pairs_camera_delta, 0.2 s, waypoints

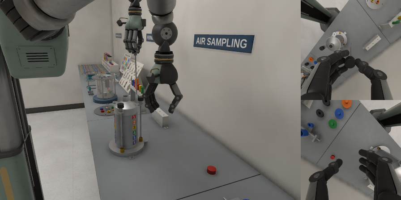R 41 24 653, -1 95 32, -91 -14 39, 42, tips 0 -31 145, 23 29 147, 0 29 147, -23 28 146. L -69 -239 919, -1 94 33, 49 -28 82, 22, tips 0 19 145, 23 -13 146, 0 -21 148, -23 -14 146. Base. Camera 527, 2 -95 -32

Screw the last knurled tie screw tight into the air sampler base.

R: position x=+1 y=+0 z=+0 rotation rx=+0.0 ry=+0.3 rz=+0.1 grip=+1 thumb thumb_x=+0 thumb_y=+0 thumb_z=+0 index index_x=+0 index_y=-1 index_z=+0 middle middle_x=+0 middle_y=+0 middle_z=+0 ring ring_x=+0 ring_y=+0 ring_z=+0 | L: position x=-40 y=-11 z=-40 rotation rx=-0.4 ry=+0.7 rz=+0.9 grip=-16 thumb thumb_x=+0 thumb_y=-5 thumb_z=-1 index index_x=+0 index_y=+0 index_z=+0 middle middle_x=+0 middle_y=+10 middle_z=-3 ring ring_x=+0 ring_y=+0 ring_z=+0 | base forward=+0 left=+0 turn_left=+0.0
